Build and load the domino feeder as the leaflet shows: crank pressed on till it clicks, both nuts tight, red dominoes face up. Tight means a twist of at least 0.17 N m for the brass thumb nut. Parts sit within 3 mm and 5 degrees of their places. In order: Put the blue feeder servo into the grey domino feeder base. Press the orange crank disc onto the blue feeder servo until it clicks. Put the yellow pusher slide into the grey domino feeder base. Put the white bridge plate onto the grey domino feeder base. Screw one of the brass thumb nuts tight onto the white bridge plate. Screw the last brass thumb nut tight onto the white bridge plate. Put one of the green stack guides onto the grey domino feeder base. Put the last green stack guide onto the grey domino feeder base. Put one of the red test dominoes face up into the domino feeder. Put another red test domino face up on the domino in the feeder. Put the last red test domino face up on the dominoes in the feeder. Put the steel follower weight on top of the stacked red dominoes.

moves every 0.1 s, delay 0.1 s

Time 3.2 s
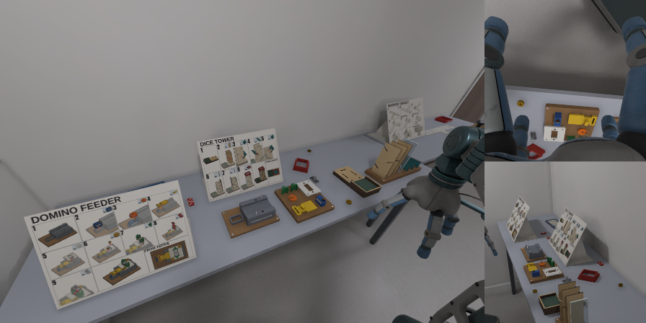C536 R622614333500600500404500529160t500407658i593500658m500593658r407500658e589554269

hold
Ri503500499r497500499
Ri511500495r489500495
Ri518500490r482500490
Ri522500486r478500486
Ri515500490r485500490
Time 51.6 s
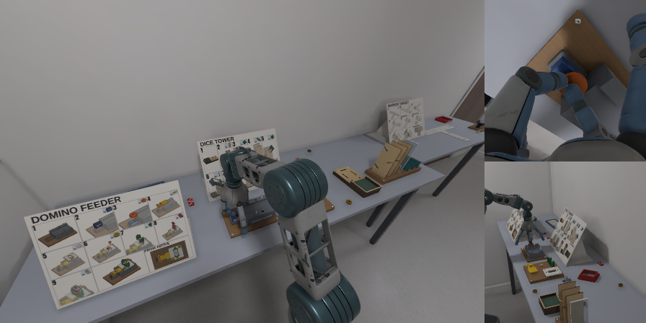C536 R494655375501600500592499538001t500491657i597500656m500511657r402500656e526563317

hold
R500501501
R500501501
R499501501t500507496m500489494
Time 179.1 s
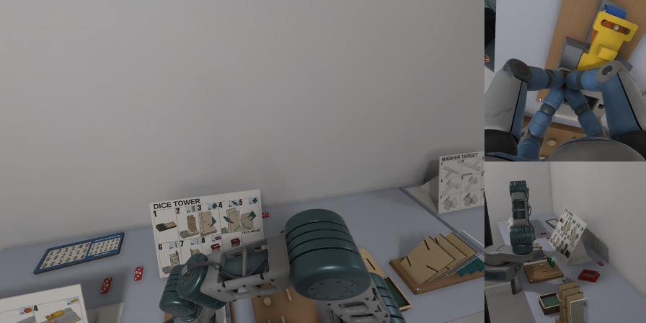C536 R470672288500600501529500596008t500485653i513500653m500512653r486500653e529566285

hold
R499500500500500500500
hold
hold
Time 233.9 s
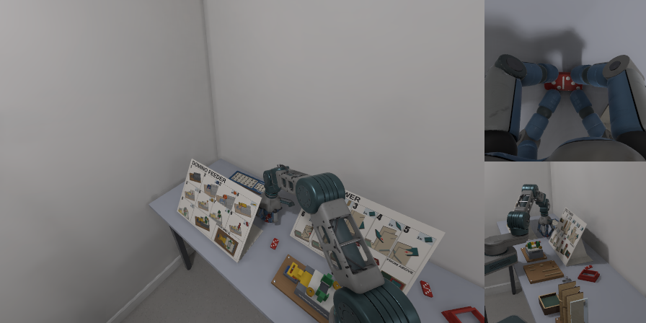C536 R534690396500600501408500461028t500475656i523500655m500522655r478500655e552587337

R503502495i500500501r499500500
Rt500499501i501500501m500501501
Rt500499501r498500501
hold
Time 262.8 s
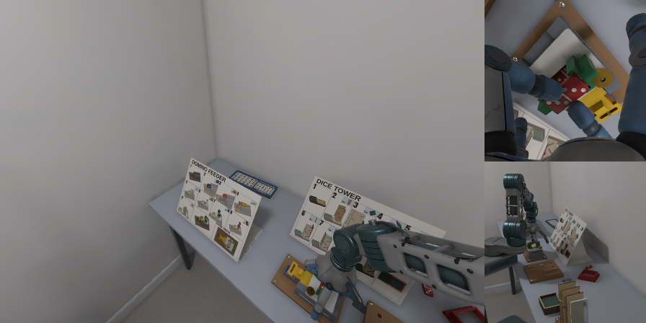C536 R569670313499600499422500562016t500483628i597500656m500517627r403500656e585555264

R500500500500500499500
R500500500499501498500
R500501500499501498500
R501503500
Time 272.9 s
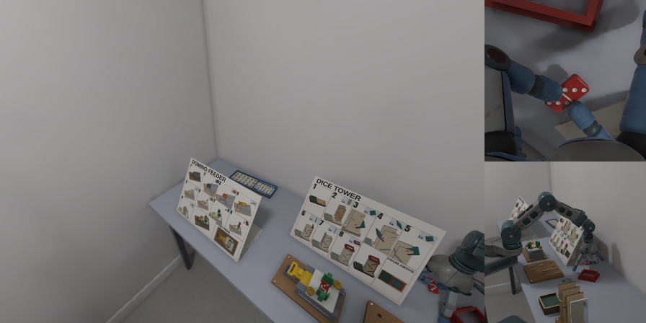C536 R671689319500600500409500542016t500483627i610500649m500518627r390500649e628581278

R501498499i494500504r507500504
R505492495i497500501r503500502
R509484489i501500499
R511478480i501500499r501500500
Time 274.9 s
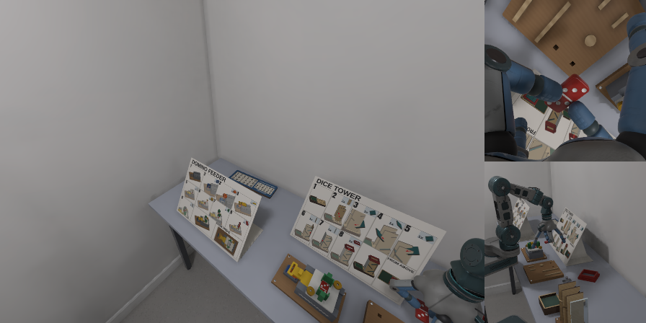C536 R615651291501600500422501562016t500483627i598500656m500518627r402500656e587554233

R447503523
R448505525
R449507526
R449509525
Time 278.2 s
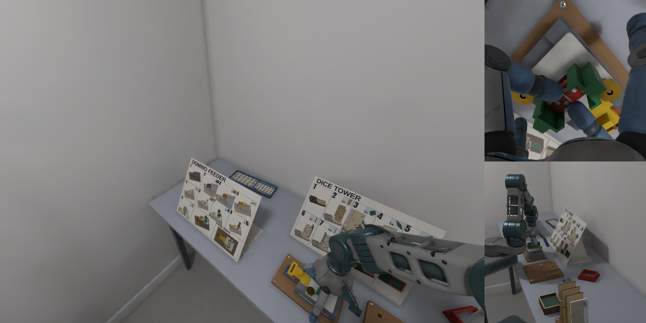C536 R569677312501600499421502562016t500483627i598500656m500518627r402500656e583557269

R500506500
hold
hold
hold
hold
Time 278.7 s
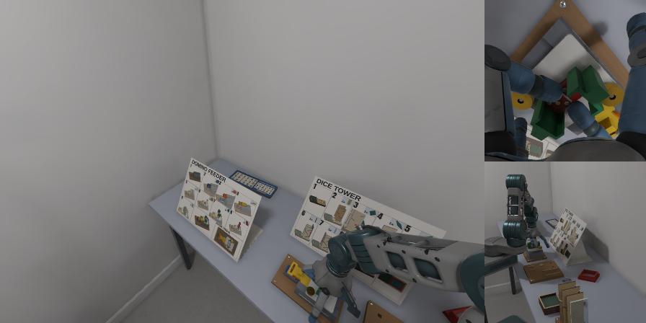C536 R569679312501600499421502562016t500483627i598500656m500518627r402500656e583557271

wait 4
Rm500498499
Rt500501500m500499500
Rt500498500m500502500
Rt500496500m500504500
Rt500493500i503500498m500507500r497500498
Ri514500492r486500492
Ri518500490r485500491
Ri517500489r485500491
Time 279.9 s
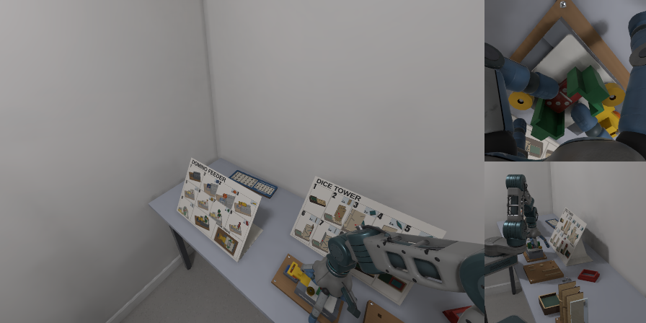C536 R569679312501600499421502562028t500477627i601500654m500523627r399500654e583557271

R500499500i514500490m500501501r488500492
R500496500r490500492
R500493500i506500495r492500493
R500489500
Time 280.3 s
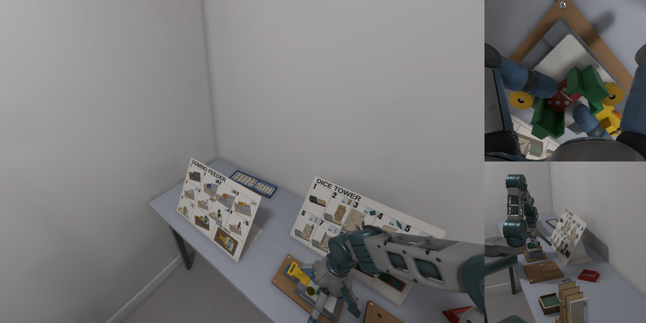C536 R569678312501600499421502562030t500476627i620500642m500525627r381500643e583557270

R500484500i502500498r497500497
R501479499
R505475497i501500499
R513470494
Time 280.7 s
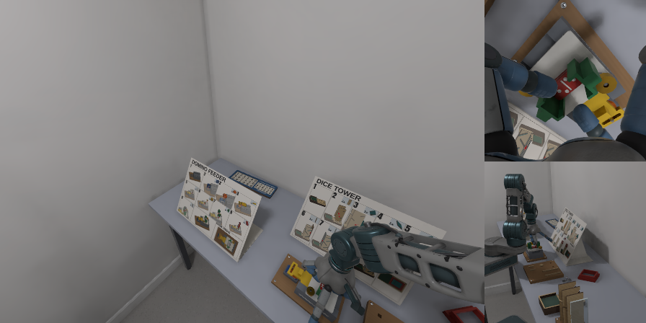C536 R569672312501600499421501562030t500476627i623500639m500525628r377500639e585555264

R523468490
R537473483
R547481477
R553487473
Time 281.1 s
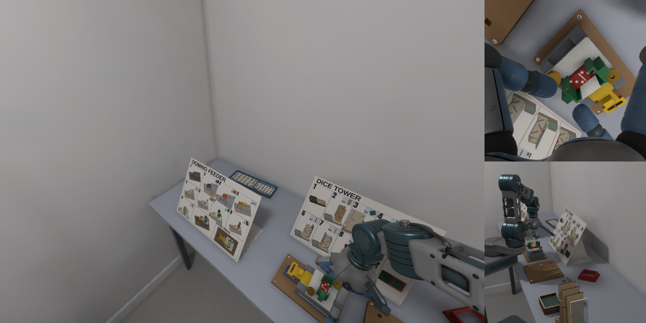C536 R579659308501600499421501562030t500476627i624500638m500525628r376500638e589554249

R555491471
R556493470
R556495470499501499500
R556498471
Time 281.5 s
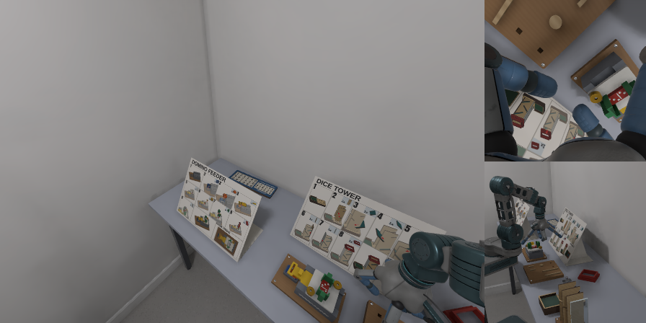C536 R602654296500600499421501562030t500476627i624500638m500525628r376500638e588554235

R556502471500500498500
R557506471502499497500
R556509472504498497500e510501497
R555512473505498496500
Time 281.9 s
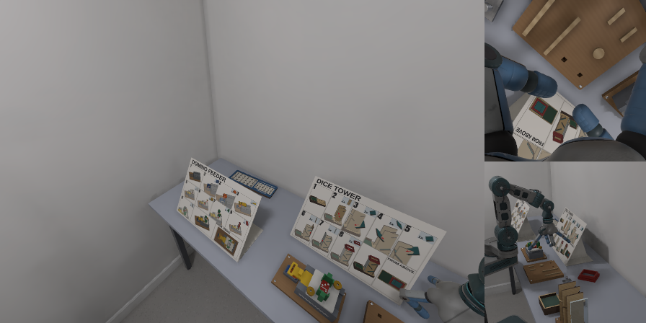C536 R626655283501600500421501561030t500476627i624500638m500525628r376500638e588554233

R554516473506498495500
R553520476506497495500
R547525478505498496500
R536531484504499496500
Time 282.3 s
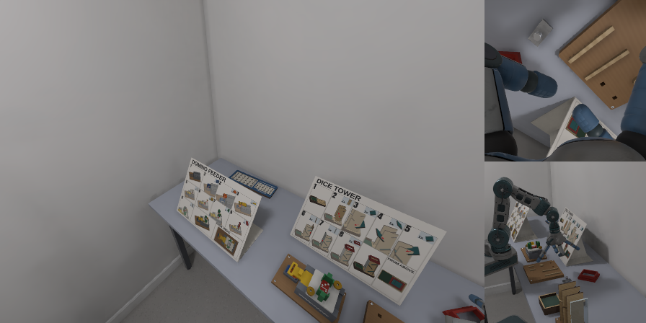C536 R649661272506599508419500558030t500476627i624500638m500525628r376500638e597555233

R525534491503499497500
R514530497
R507523499
R502513500
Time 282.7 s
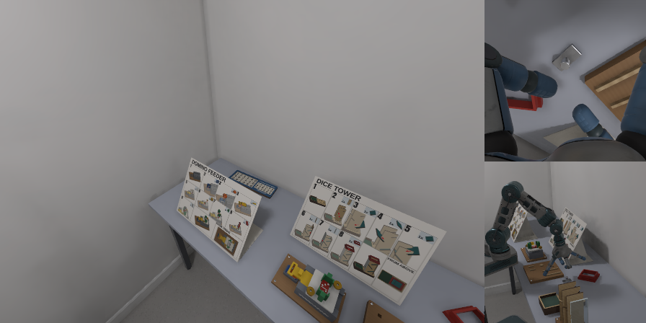C536 R661674267508599513417499556030t500476627i624500638m500525628r376500638e609560235

hold
hold
hold
Rt500496507m500503506
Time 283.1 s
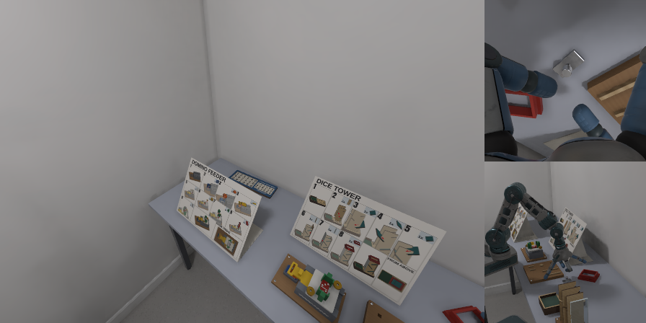C536 R661677267509599513418500557030t500476627i624500638m500525628r376500638e611561236

Rt500481522m500519522
Rt500459530m500545531
Rt500441522m500560523
Rm500546510
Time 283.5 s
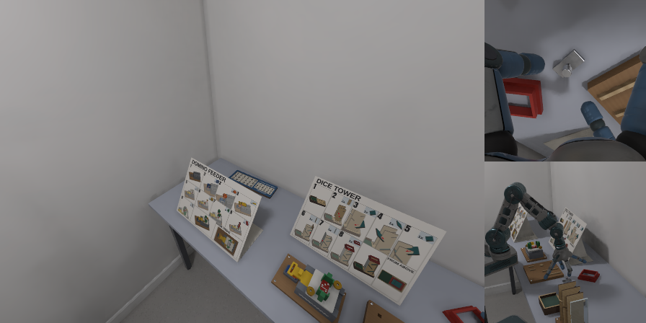C536 R661677267509599513418500557089t500445655i624500638m500553655r376500638e611561236

hold
Rt500490498m500512498
hold
Rt500499499m500501499
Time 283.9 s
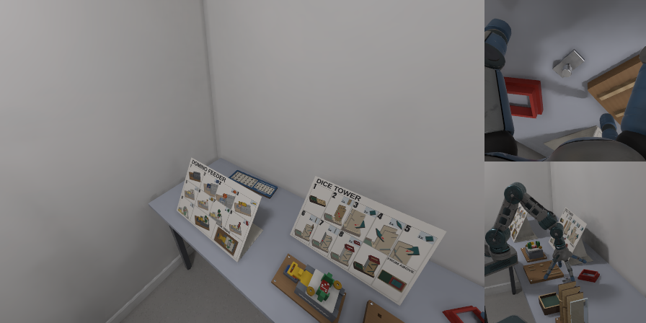C536 R661677267509599513418500557160t500408658i624500638m500591658r376500638e611561236

Rt500511499m500489499
R501500501t500511500
R501501502t500511499m500489499
R501502502t500511500m500489500
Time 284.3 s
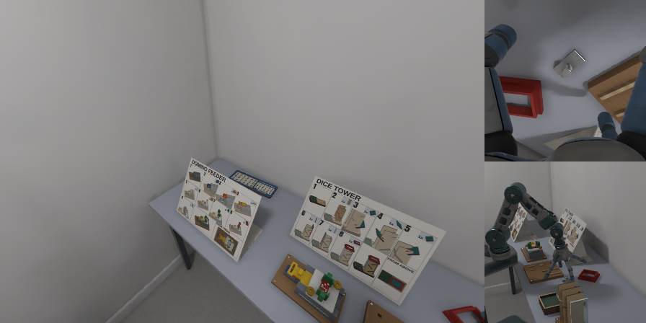C536 R662677268509599513418500557145t500418658i624500638m500582658r376500638e611561236

R500503501500499500500t500511500m500488500
R500504500t500512500m500488500
R500506500t500512500m500488500
R500507500t500512500m500488500
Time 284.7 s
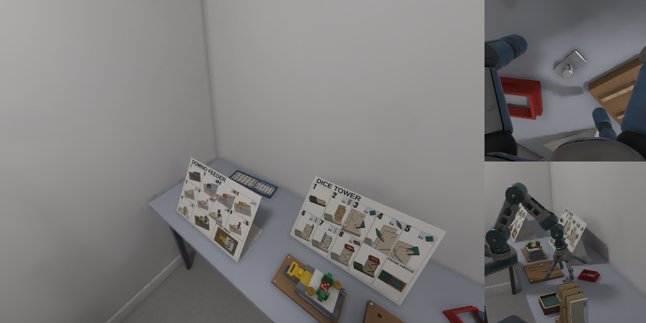C536 R662679268509599513417500556118t500432658i624500638m500569657r376500638e612562237

R500509500t500512500m500488500
R500510500t500512500m500488500
R500511500t500512500m500488500
R500511500t500512500m500488500
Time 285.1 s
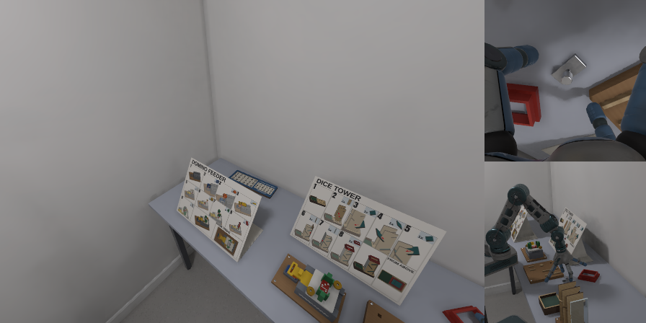C536 R662683268508599513417500556089t500447658i624500638m500555658r376500638e614563238

R499509500t500512500m500488500
R500506500t500512500m500488500
R501507499t500513500m500488500
Rt500513500m500488500
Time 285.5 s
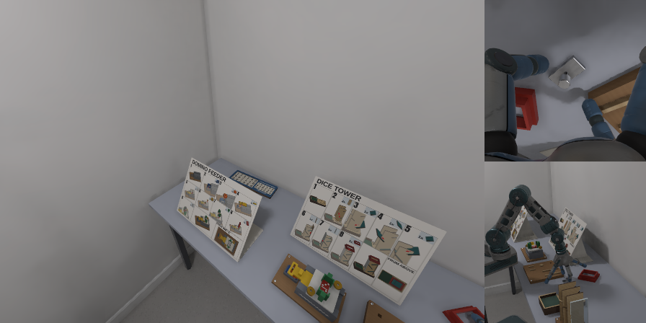C536 R662685269507599514417498556065t500462658i624500638m500546657r376500638e617565239

Rt500512500m500488500
Rt500506500m500488500
Rt500504500m500488500
Rm500487500
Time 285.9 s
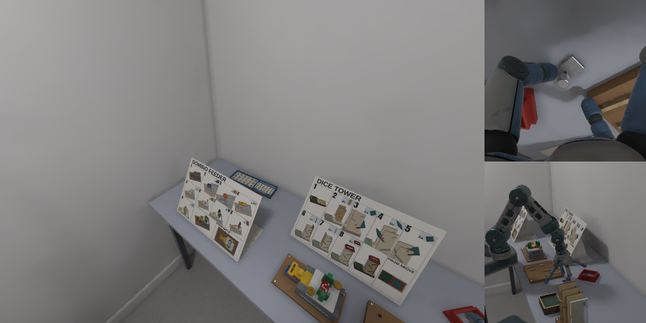C536 R661685269506599515417497555050t500475658i624500638m500545658r376500638e617565239

hold
Rm500486499
Rm500485499
hold
Rm500484499
Rm500483499
Rm500483498
Rm500482498
Rt500501499m500486497
Rt500507497i499500501m500481494r502500502
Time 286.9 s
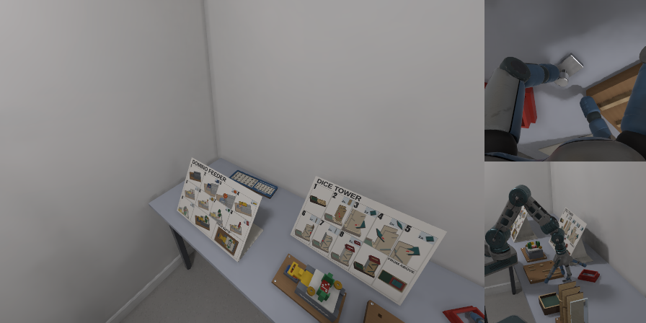C536 R661685269505599515417496555047t500476658i624500638m500543660r376500638e617565238

Rt500515493i496500504m500470488r506500505
R500499501t500519489i493500506m500469483r507500506
R499492500t500493503i501500499m500502503r498500498
R500490500t500493504m500508505r496500497
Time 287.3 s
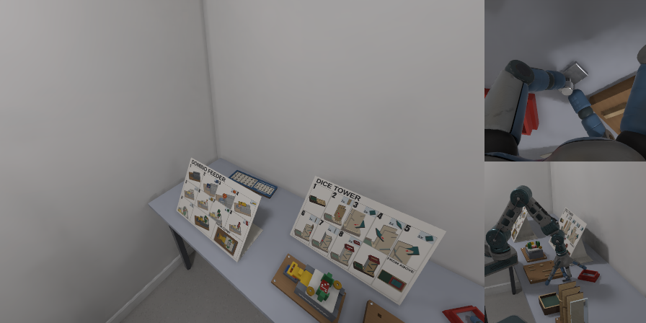C536 R662687268508599513417499556010t500488652i620500641m500517651r381500642e617565239

R500493500t500499502i499500500m500503503r501500501
Rt500504498i493500505m500493497r507500505
Rt500494502i502500498m500501502r498500498
R500502500
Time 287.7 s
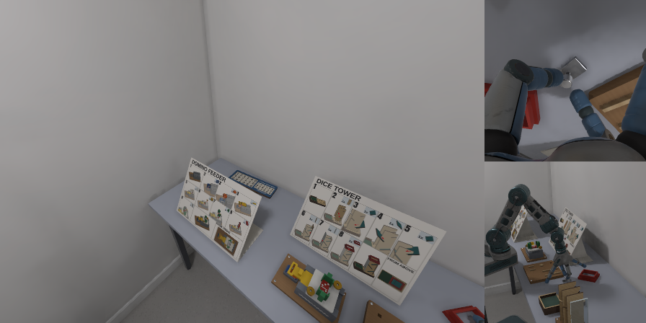C536 R662684268509599513417500556017t500484655i619500642m500520655r381500642e615564239

R500505500i505500496
R500506500i503500498e502505499
R501506500
R500504500
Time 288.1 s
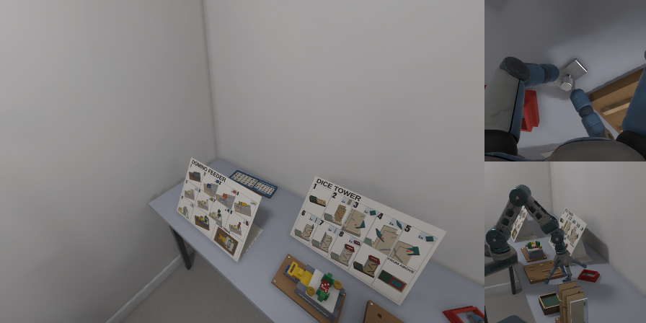C536 R662686268509599513417500556027t500476658i623500639m500523657r376500638e616565239

R500502501
hold
hold
hold
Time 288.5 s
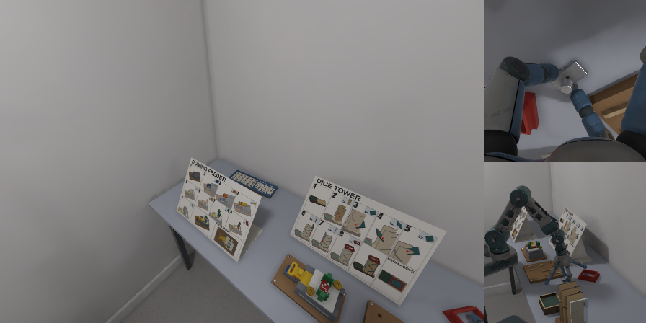C536 R662687268509599513417500556028t500476658i624500638m500523657r376500638e617566239

Rt500506500m500496500
R499500500
Rt500506499m500495500
Rt500506499m500495500
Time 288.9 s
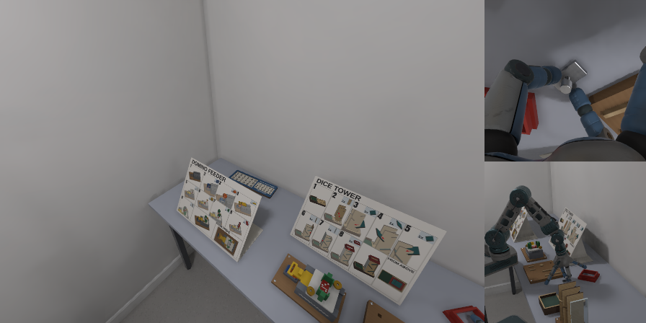C536 R661687268509599513417500556020t500481658i624500638m500520657r376500638e617565239

Rt500505500m500495500
Rt500504500m500495500
R500498500t500500499m500499500
R500495500t500505497i498500501m500491495r502500502
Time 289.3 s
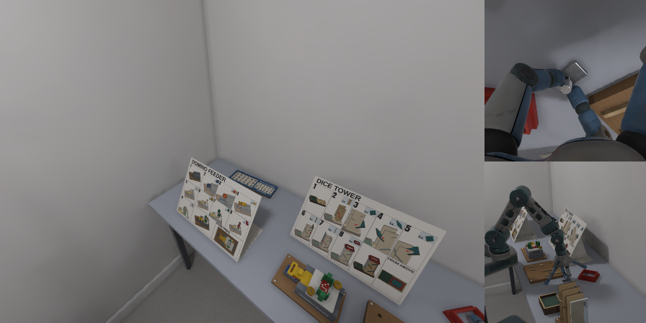C536 R661686268509599513417500556012t500485658i624500638m500516658r376500638e616565239

R500491500t500511494i495500504m500483490r506500505
R500488500t500514492i493500506m500478486r507500506
R500486500i493500505m500480488r507500505
R500485500i493500505m500480488r507500505
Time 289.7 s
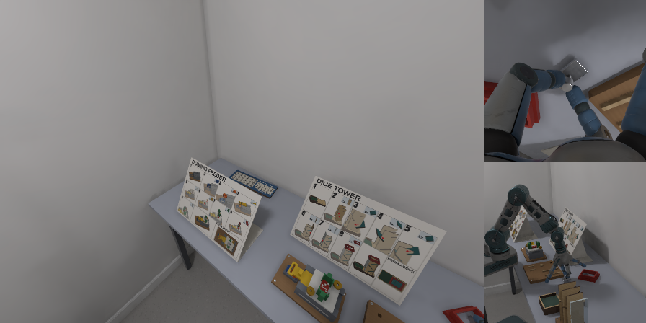C536 R661682268509599513417500556008t500487656i619500642m500514656r382500643e614564238

R500490500i493500505r507500505
Ri493500505r507500505
R500500500i493500505r507500505
Ri493500504r507500504
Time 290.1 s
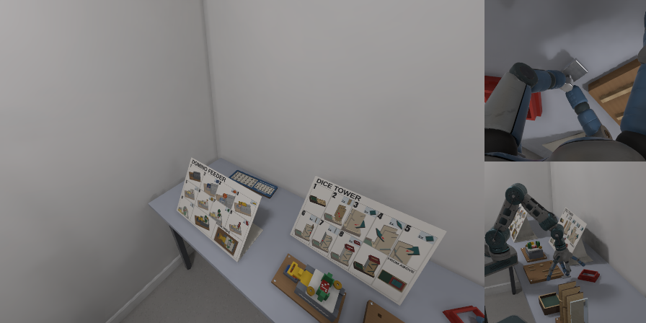C536 R661679268509599513417500556008t500487656i611500648m500514656r390500649e612562237

Ri493500504r507500504
Ri492500504r508500504
hold
Ri495500503r506500503
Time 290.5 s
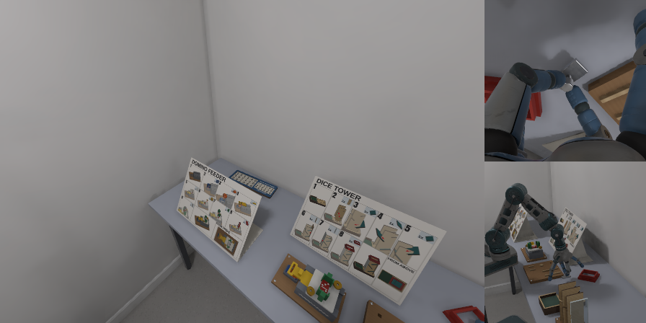C536 R661679268509599513417500556008t500487656i602500653m500514656r398500653e612562237

hold
R500498500
R498489501
R495478502
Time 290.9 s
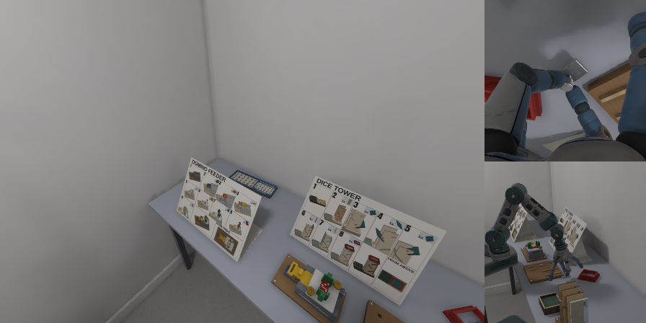C536 R661678268509599513417500556008t500487656i599500655m500514656r402500656e612562237

R488465505
R479456509
R470456514500501500500
R462460518
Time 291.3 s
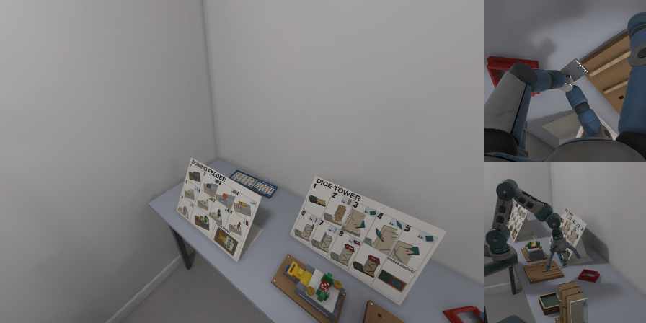C536 R655663271509599513417500556008t500487656i598500655m500514656r403500656e601557233

R457467521500501501500
R454472523500502501500
R451478525500502501500
R449483526500502501500
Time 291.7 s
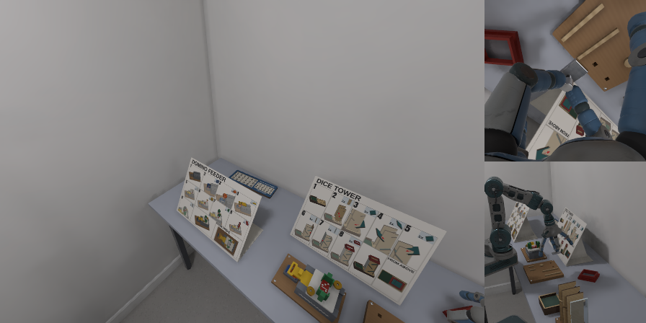C536 R636649280510599513419501559008t500487656i598500655m500514656r403500656e585554226

R448488526499502501500
R447493526499502501500e507501491
R447497527500502501500e514500499
R446500526e517500506
